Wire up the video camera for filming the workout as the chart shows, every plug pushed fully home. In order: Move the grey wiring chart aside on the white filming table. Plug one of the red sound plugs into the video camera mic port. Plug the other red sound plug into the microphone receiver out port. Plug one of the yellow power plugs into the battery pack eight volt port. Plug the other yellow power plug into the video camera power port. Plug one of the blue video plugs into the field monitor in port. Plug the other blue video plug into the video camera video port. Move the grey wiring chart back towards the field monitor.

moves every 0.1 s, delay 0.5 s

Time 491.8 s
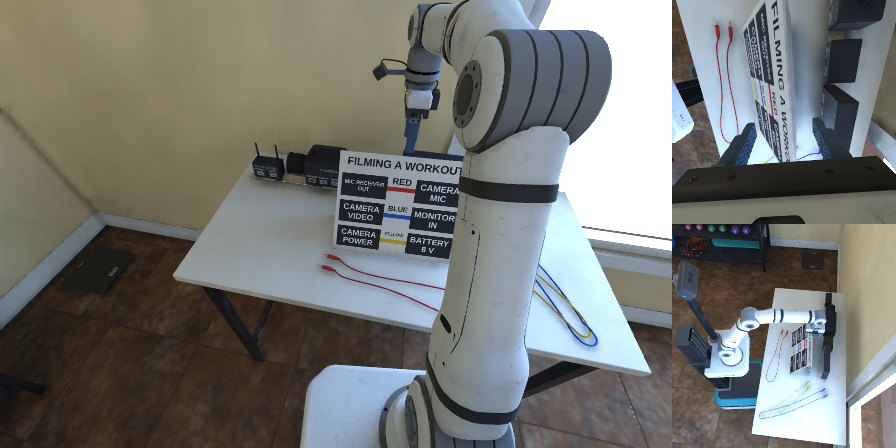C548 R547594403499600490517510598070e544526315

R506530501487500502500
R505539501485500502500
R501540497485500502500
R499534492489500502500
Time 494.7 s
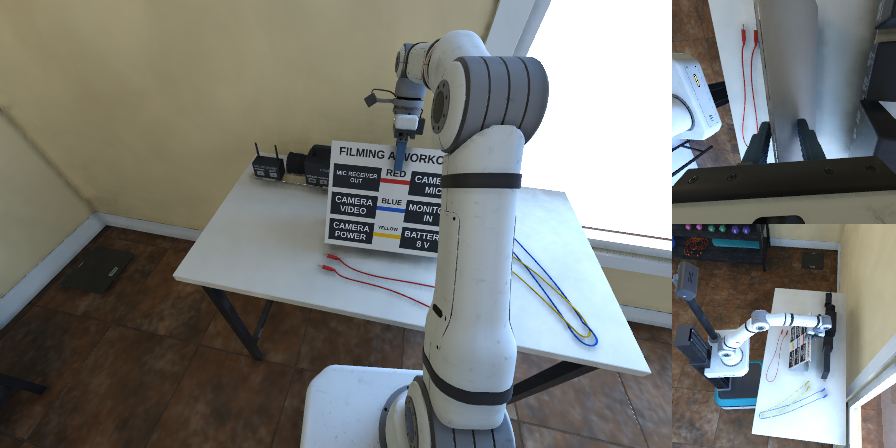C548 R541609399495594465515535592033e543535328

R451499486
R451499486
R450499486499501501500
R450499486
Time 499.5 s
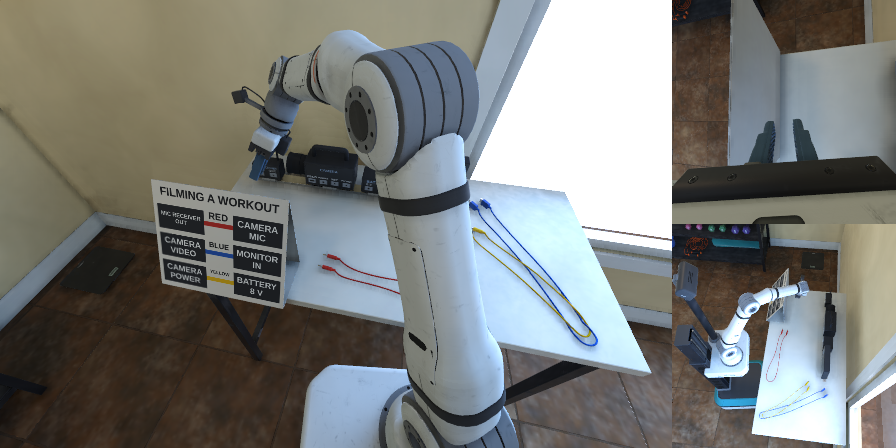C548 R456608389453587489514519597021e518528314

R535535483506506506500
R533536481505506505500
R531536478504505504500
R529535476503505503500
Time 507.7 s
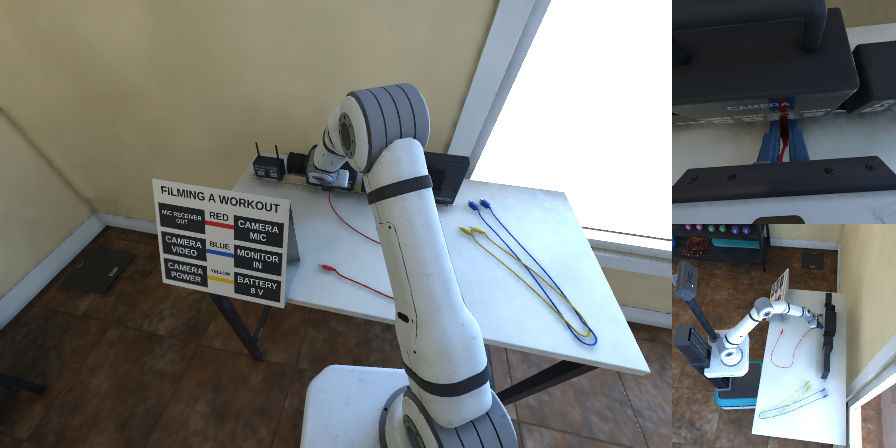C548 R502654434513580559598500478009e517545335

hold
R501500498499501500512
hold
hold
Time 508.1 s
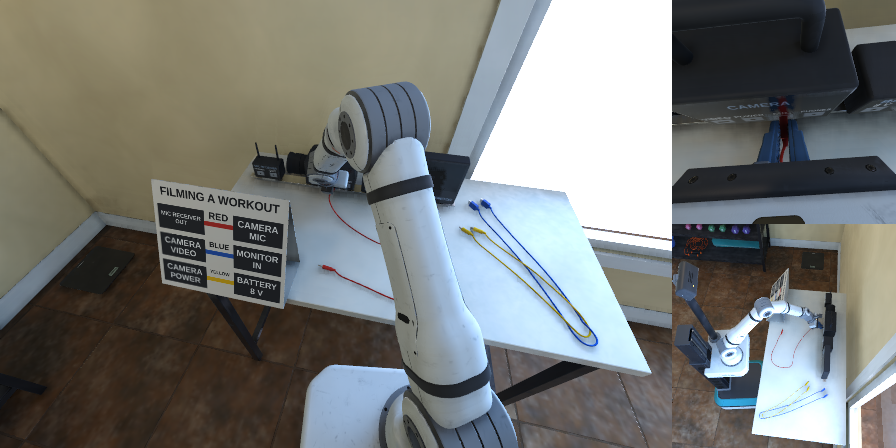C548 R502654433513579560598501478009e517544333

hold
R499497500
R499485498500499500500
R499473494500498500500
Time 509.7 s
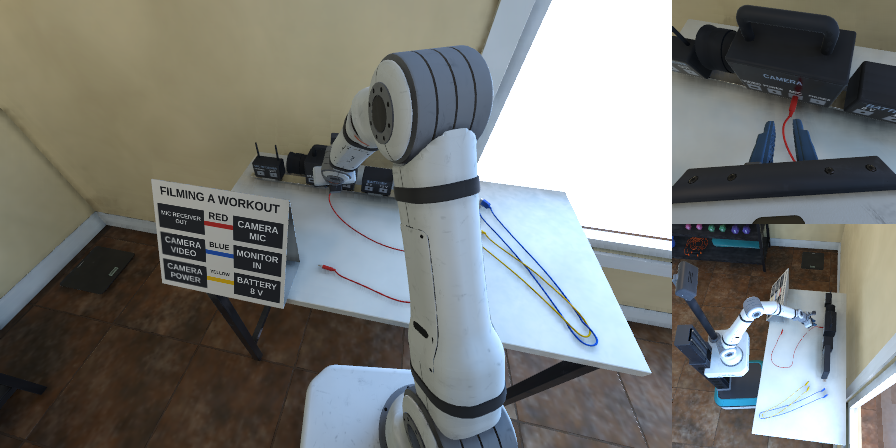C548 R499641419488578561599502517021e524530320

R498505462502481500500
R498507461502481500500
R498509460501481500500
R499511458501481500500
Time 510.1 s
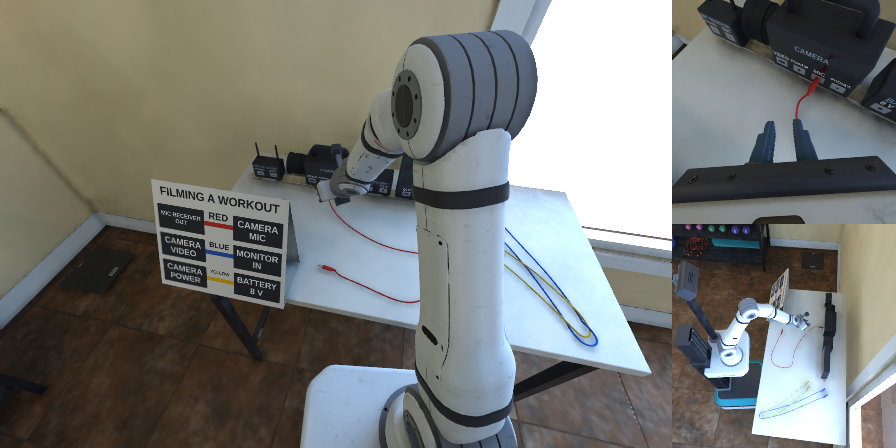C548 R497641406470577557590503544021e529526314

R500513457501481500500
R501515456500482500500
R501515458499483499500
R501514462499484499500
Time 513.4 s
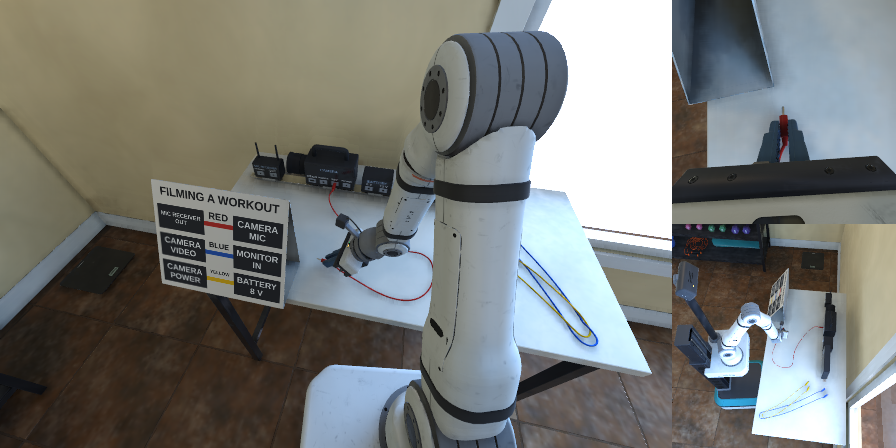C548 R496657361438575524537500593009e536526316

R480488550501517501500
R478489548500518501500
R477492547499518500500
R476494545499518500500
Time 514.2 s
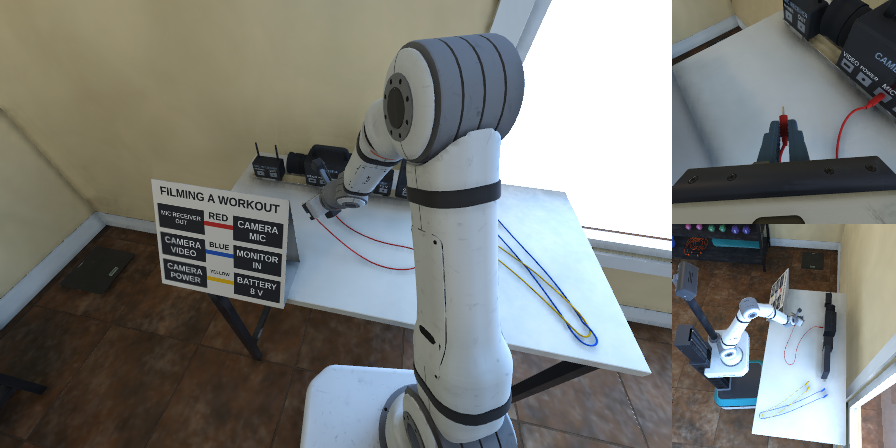C548 R482644400452573549572500570009e527527315

R475498530499519499500
R476498527500519499500
R476499524500519500500
R477500521500518500500
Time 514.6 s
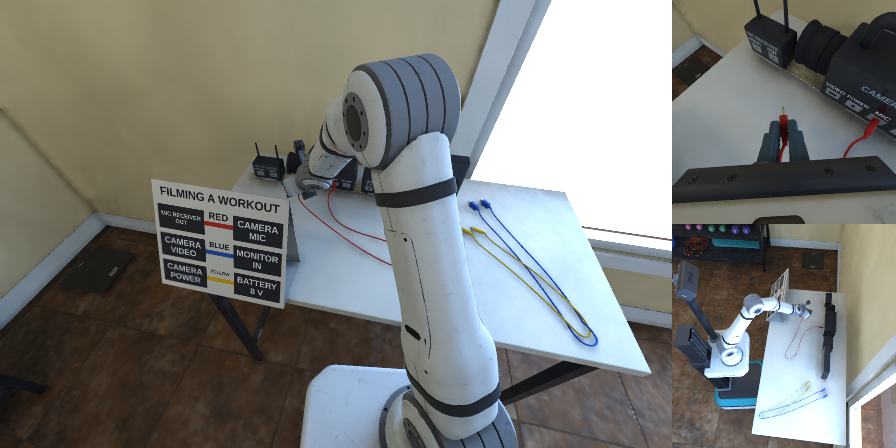C548 R471642418467574559588501547009e518533320

R478501517500518499500
R479500514500517499500
R481500511500516500500
R484501508500514500500
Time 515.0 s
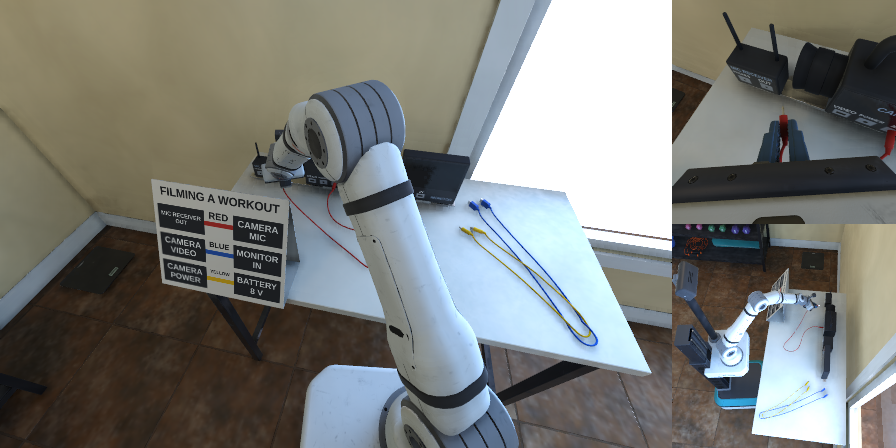C548 R460642430485575564598500522009e507541325

R488501505500511500500
R490500503501508500500
R495499501501505500500
R499500500
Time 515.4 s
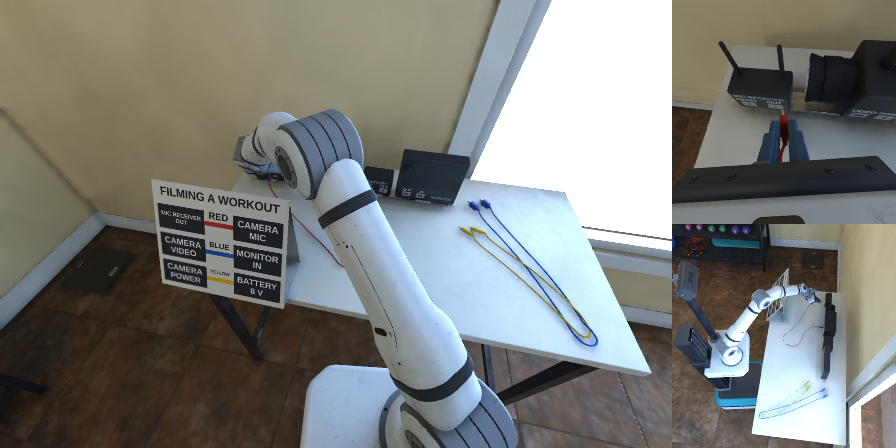C548 R451642437503576565600500495009e496552330

hold
hold
hold
R500511501
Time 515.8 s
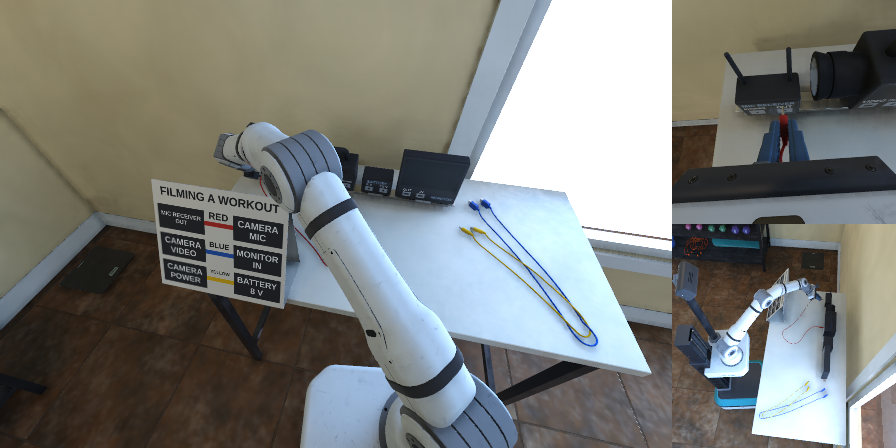C548 R446643439513575564598500480009e490560332

R501522501501500500500
R501526502502500499500
R501521502502500499500
R501514503
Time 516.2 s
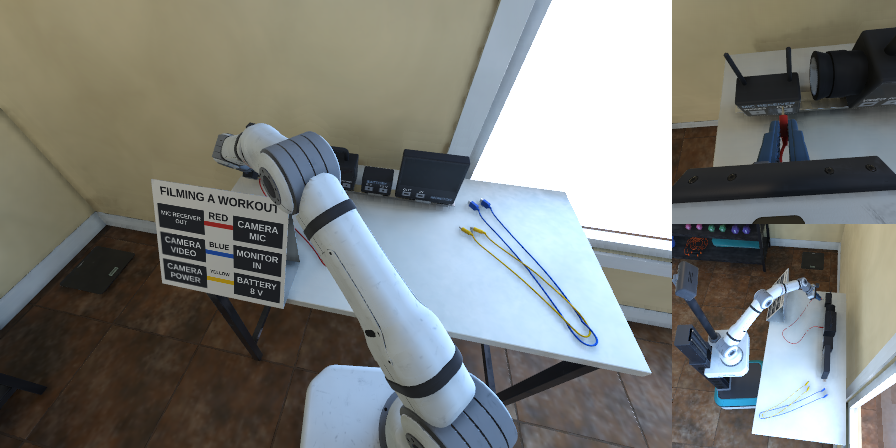C548 R446643439514575564598500479009e489561332

R502510504
R502505505
R501501505
R501499505
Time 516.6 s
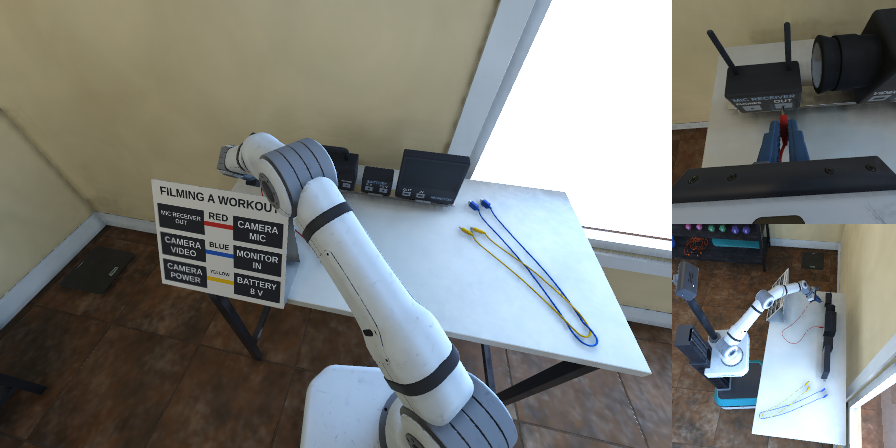C548 R446651439515574566598500479009e488565333

R502499506
R502500509501500500500
R502499512
R503499513
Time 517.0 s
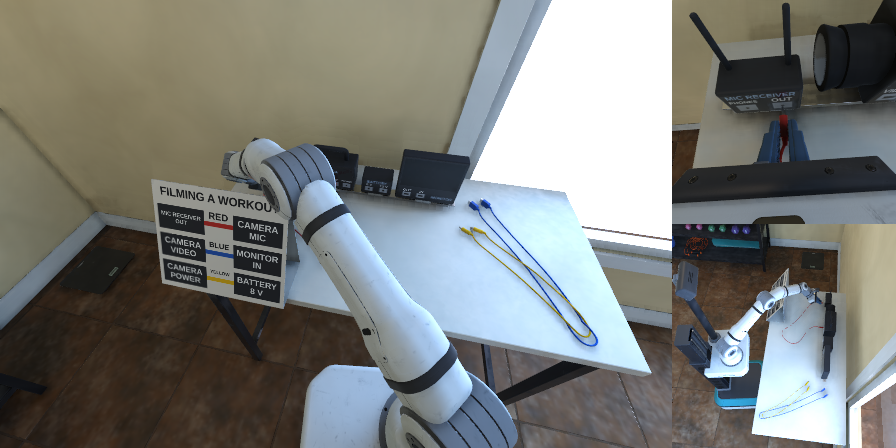C548 R447655441514574566598500479009e487568335

R503499514
R502500512
hold
hold
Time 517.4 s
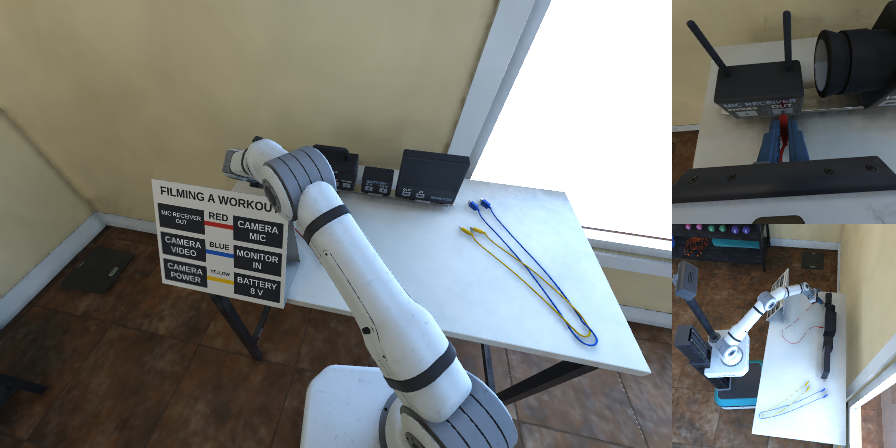C548 R447655444515574566598499478009e487570337

R501500504
R500500499
R500499498
hold
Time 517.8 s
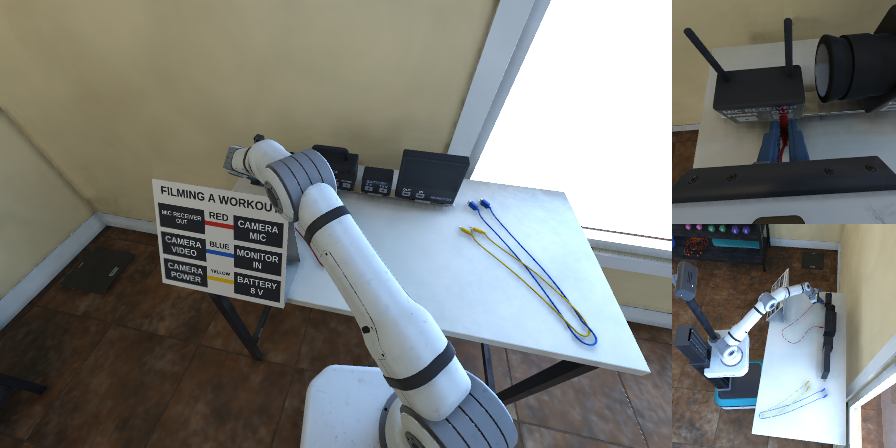C548 R448655446515575565598499478009e488572339

R499499498
hold
R499499498500500500512
hold
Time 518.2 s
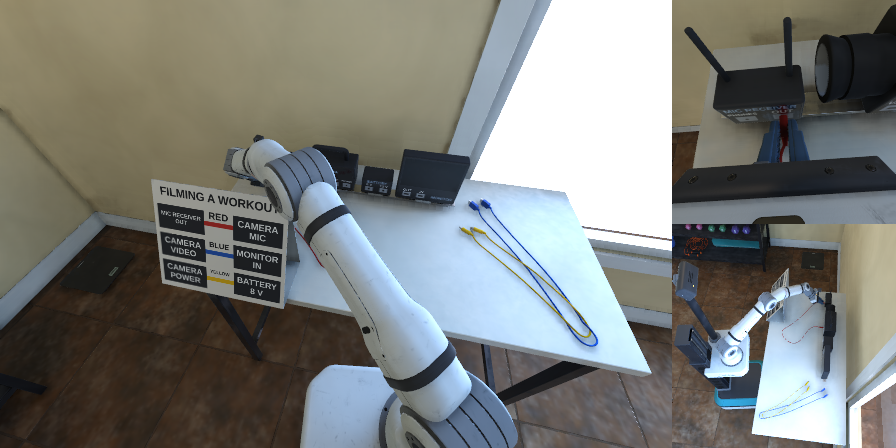C548 R448655445515573566598500479009e488571337

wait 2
R501498499
R502486498
R504474495500499500500
R511474493499497500500
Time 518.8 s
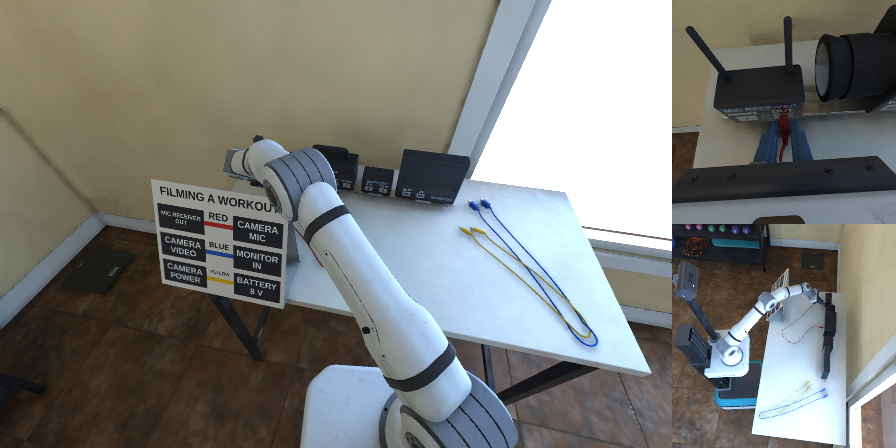C548 R447655445515573566598500479019e488571337

R520483491498496500500
R530492490497494500500
R537497488497492500500
R543500486497491501500
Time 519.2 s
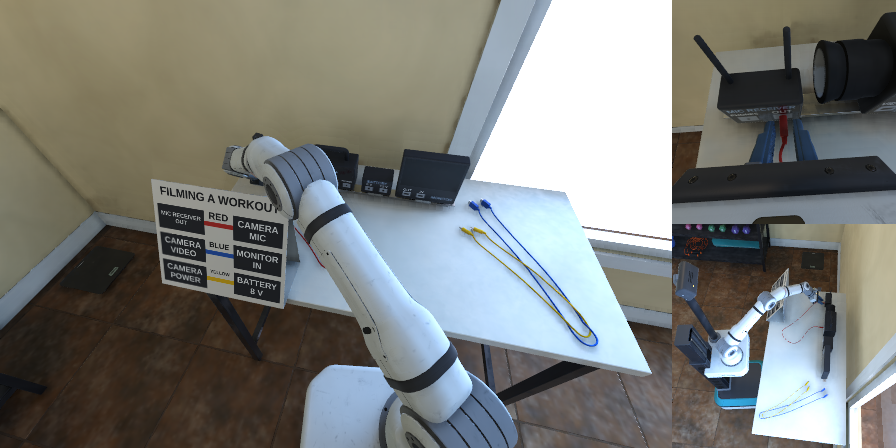C548 R448651444515573566598500479021e488569336

R547501485498490501500
R549501485498489501500
R550501485498489501500
R551501487499490501500
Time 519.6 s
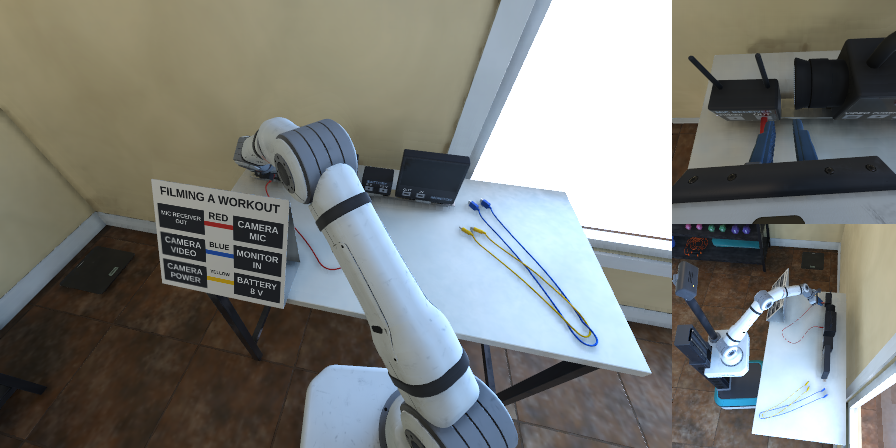C548 R458645440509575565599499487021e495557333

R551501487500490501500
R551500487500490501500
R551500487500490501500
R551500487500490501500
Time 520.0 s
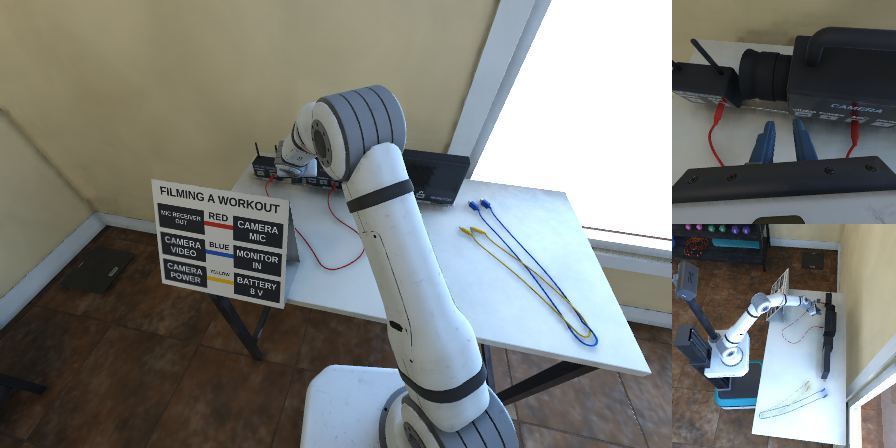C548 R478645434498577564600501502021e508544329

R551500487500491501500
R551499487501491501500
R551499488501491501500
R551499488501492501500
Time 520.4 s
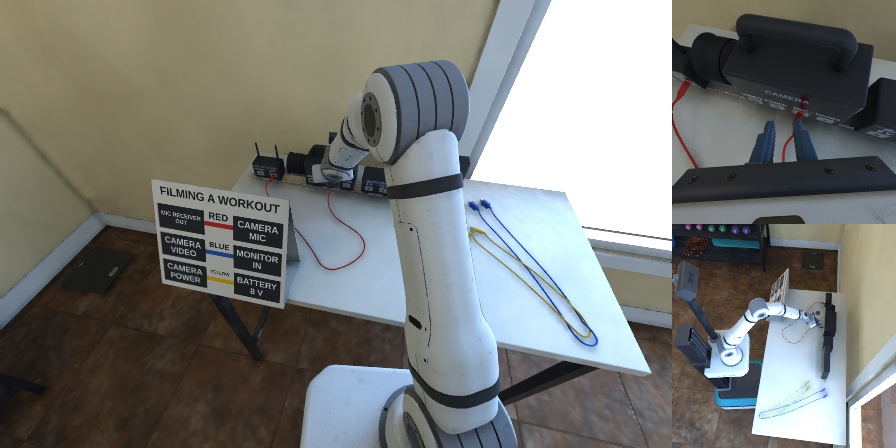C548 R500645428487577562598502518021e523536326

R551499487502492501500
R551499487503492501500
R551500487502493501500
R550502487502493500500
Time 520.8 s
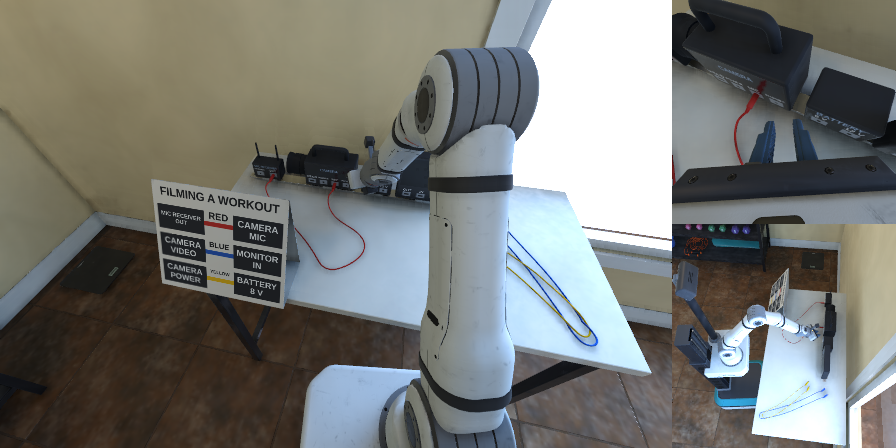C548 R522645423477576561595504532021e537531324

R550503486502493500500
R550504484502493501500
R550505483502493500500
R549507481502493500500
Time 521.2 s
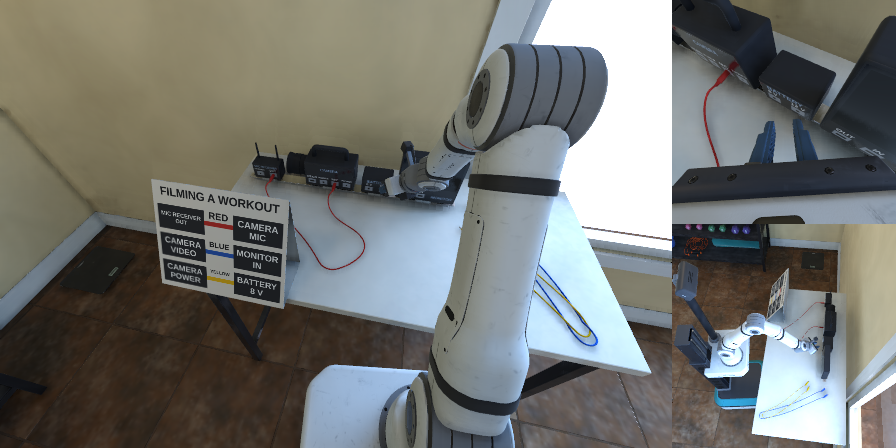C548 R544644417468573560590504543021e550530322

R548508480502494500500
R547509479502494501500
R545510479502494501500
R542510479502495500500
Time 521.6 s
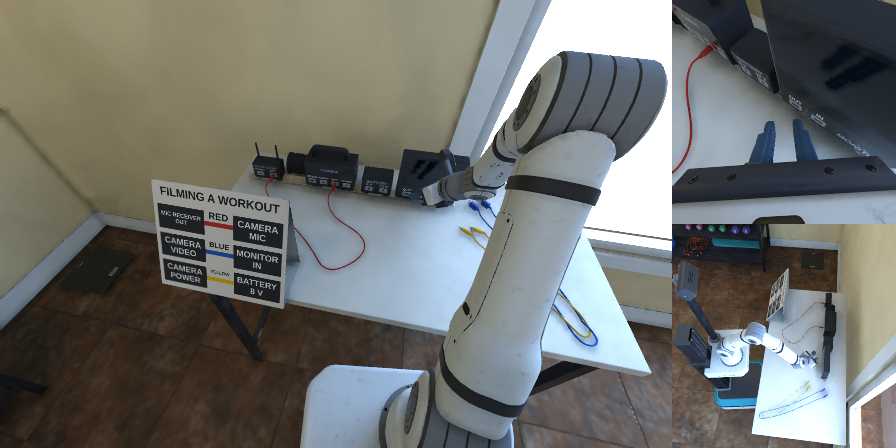C548 R566646410461571558585503553021e563532320

R537509481502496500500
R529507484502496500500
R520505488
R510502494501499500500
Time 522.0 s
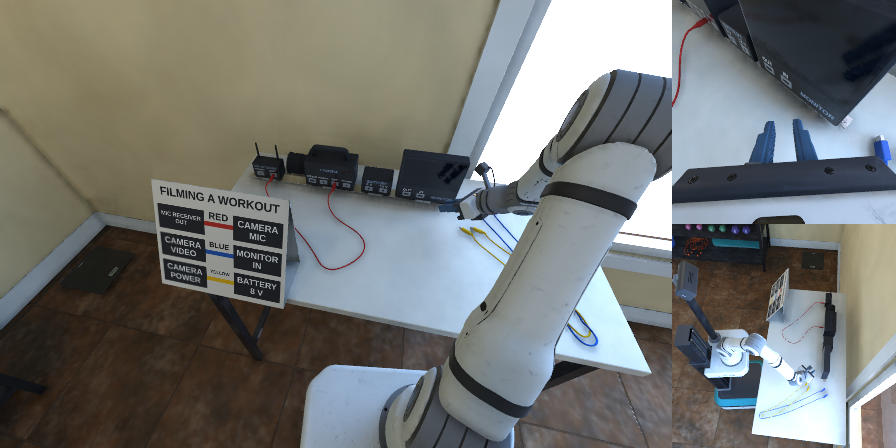C548 R587649402455569556579502561021e577536319

R503500498
hold
R500500500
R499502500
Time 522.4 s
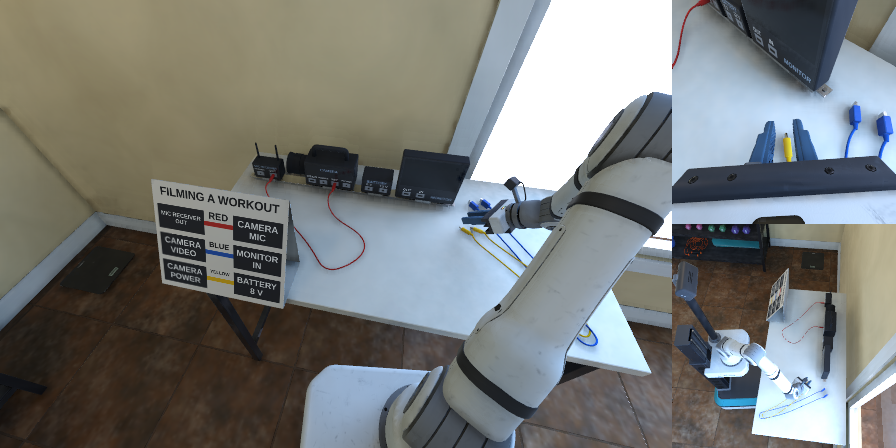C548 R601653394451567555575500566021e589541317

R498513500499499499500
R497524501499497499500
R498524501
R499517500
R499510499
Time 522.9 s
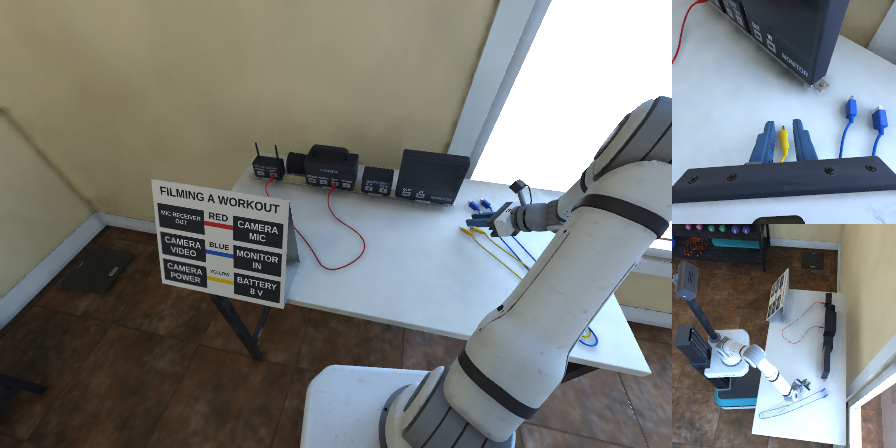C548 R603653393451567556575500566021e591542317

R500507500
R502503498
R504502496
R506502494
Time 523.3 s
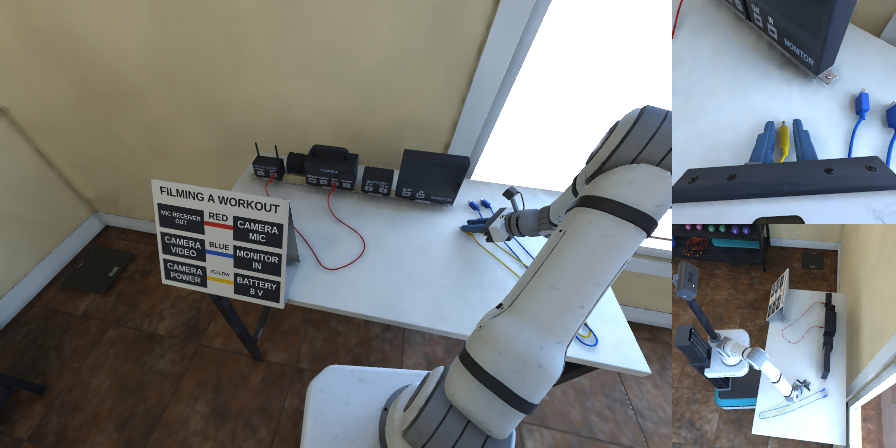C548 R602661393450568554573500568021e593546320

R507502493500500499478
R505502495499500499500
hold
hold
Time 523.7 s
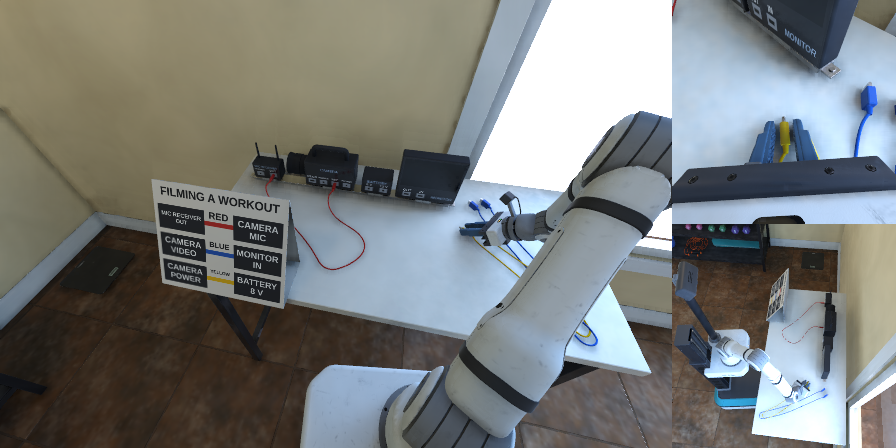C548 R602664393449567554573500568021e594548321

hold
hold
hold
R501502500
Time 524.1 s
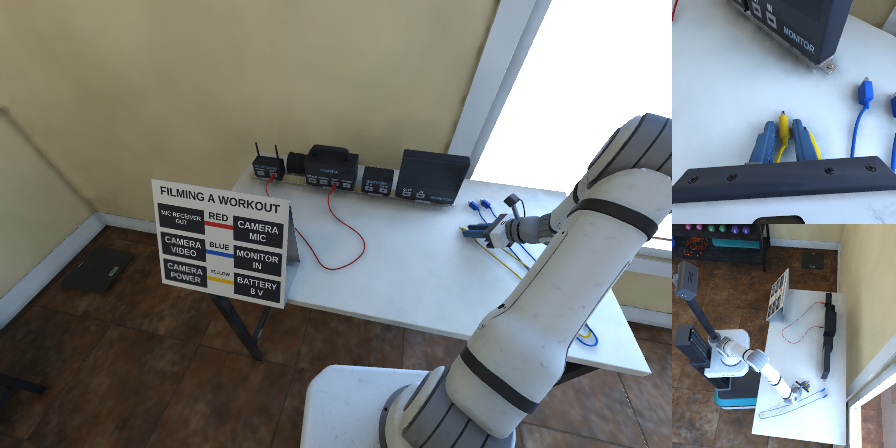C548 R604664391449567555573500568021e596548320

hold
hold
R499488502499501499500
R495474506499502499500
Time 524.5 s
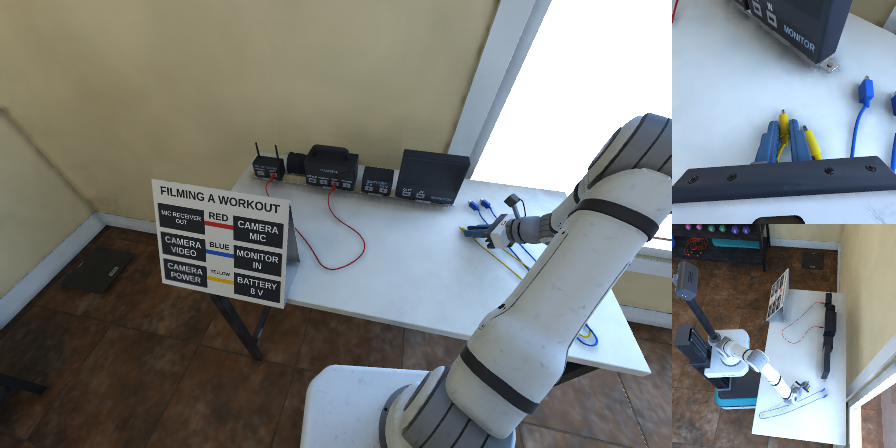C548 R604664391449567554573500568011e595548321

R486467512498505498500
R479471518496509498500
R471477523495512498500
R465480526495514497500
R461482525494516497500
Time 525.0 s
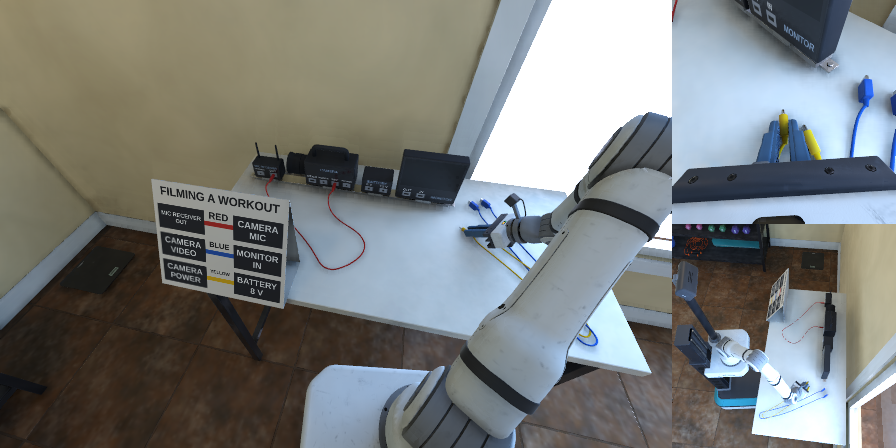C548 R604662391450568554573500568010e594547319

R459484523494517497500
R457487520495517497500
R455490518496517497500
R454493516497517497500
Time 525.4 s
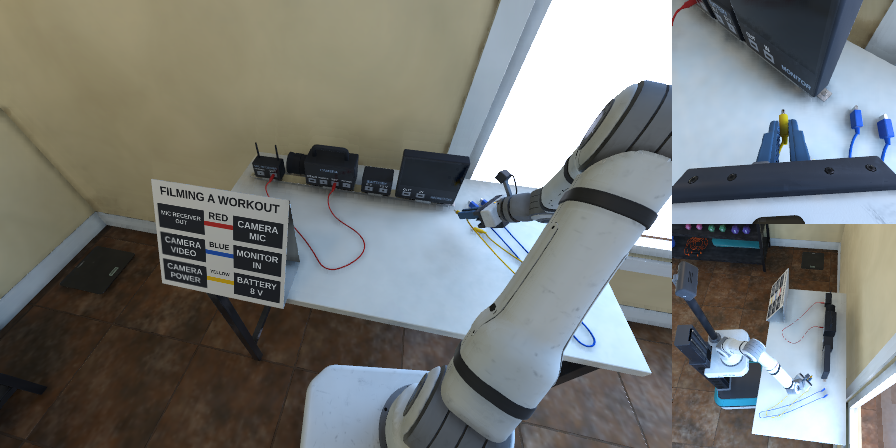C548 R595650398459572556581501558010e582537317

R454495514498518497500
R457497512500517498500
R460499510502515498500
R461501510503514498500
